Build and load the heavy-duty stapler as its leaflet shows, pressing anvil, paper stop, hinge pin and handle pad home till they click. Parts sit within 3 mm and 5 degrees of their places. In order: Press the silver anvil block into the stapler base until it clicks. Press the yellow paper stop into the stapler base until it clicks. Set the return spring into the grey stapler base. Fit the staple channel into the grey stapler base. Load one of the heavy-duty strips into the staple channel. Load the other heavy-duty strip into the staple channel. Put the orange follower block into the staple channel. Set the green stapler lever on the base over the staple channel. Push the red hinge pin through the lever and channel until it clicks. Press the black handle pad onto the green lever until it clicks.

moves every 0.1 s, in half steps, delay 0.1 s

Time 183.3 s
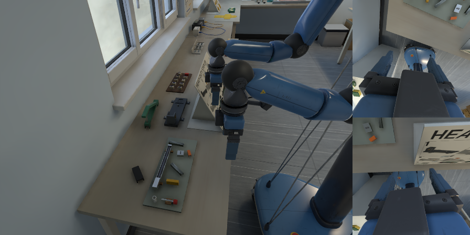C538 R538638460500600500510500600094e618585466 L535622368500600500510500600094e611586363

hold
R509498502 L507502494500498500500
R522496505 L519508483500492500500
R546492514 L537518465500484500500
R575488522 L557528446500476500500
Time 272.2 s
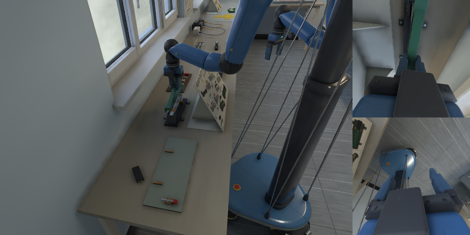C538 R634631549500600500581500558094e671592481 L492653513501600501404500529022e553595460

L503508504
L502504502500498500500
hold
hold
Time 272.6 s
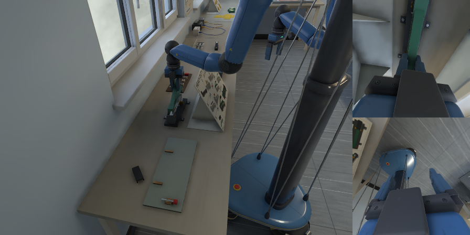C538 R634631549500600500581500558094e671592481 L493655513501600501403500524022e553595460

hold
L500496498
hold
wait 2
L501504504
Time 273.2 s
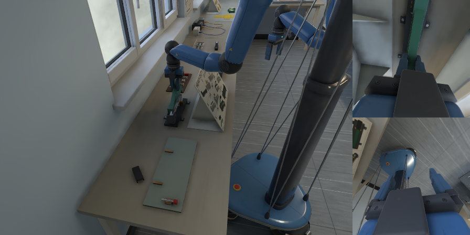C538 R634631549500600500581500558094e671592481 L493655513501600501403500524022e553595460

L501510506
L501512504
L500512502
L500510500
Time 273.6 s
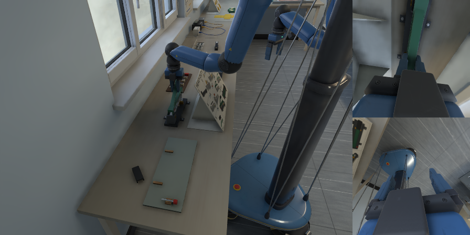C538 R634631549500600500581500558094e671592481 L493659514501600501403501524022e552595461

L500506500
L500504500
L500502500
hold
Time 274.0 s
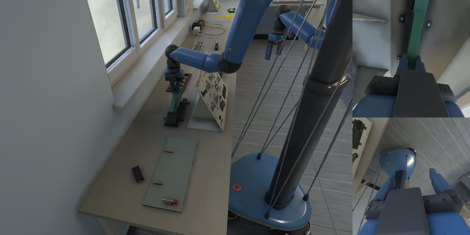C538 R634631549500600500581500558094e671592481 L493661514501600501403501524022e552595461

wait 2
L502502500
L502508500
L502512498498502500500
L502512498
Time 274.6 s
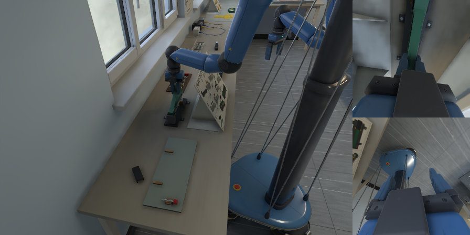C538 R634631549500600500581500558094e671592481 L493662514501600501403500524022e552595461

L500508500
L500504500
hold
hold
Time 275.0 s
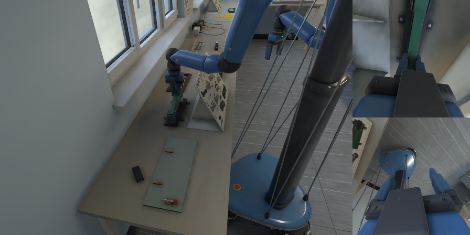C538 R634631549500600500581500558094e671592481 L493665514501600500403501525022e552595461

hold
L500500500500500500510
L500500500500500500508
hold
hold
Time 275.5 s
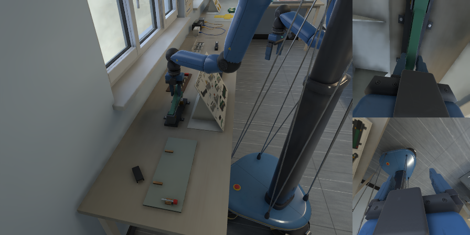C538 R634631549500600500581500558094e671592481 L493665514501600500403501525032e551595461

L502500498500500500500
hold
hold
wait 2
L500482500
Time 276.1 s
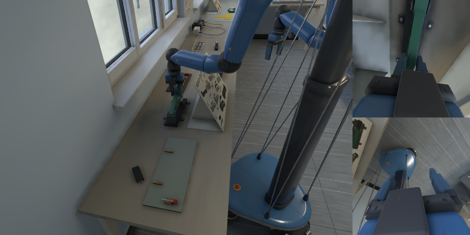C538 R634631549500600500581500558094e671592481 L493665514501600500403501525030e552595461

L499464494500502500500
L497452468500510500500
L491450437500518500500
L488458407500526500500
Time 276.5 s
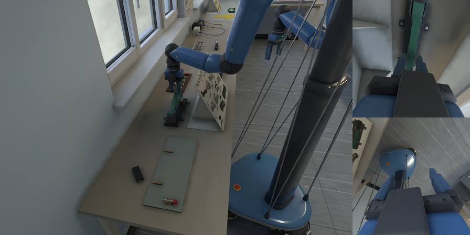C538 R634631550500600500581500558094e671592481 L492655507500600500405500532030e554596457

L487466387500534500503
L485472379500536500500
L483474377498536500500
L484474375498536500500
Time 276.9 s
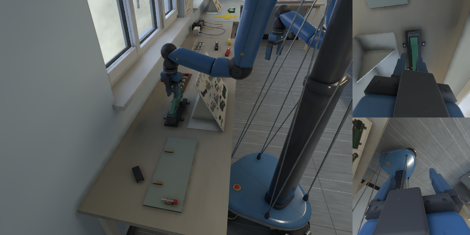C538 R634631549500600500581500558094e671592481 L488648481500600501417500555033e561597449

L486476374498538500500
L488482374498538500500
L490486374498538500500
L492492373498538500500
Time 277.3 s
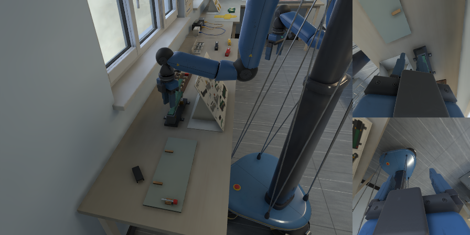C538 R634631549500600500581500558094e671592481 L485644454500600501436499577033e564598447

L496500373498538498500
L500506370498538498500
L502512372498538500500
L505520373496536501500
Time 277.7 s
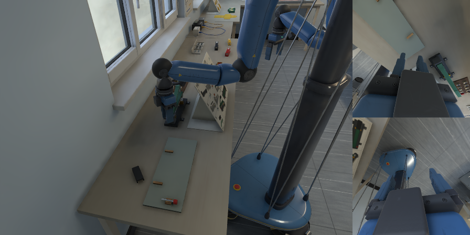C538 R634631549500600500581500558094e671592481 L485645426500600501460499592033e561597445

L509524375496536501500
L511530376498538500500
L513536378498536500500
L515538378498536500500
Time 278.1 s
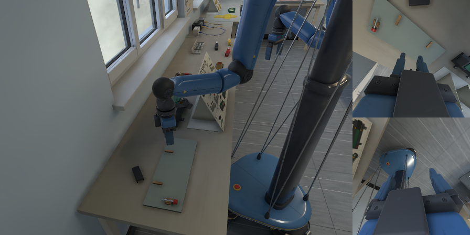C538 R634631549500600500581500558094e671592481 L487651399500600501487499599033e556596439

L516538380498536500500
L515536386498534500500
L514534392498532500500
L513530409498526500500
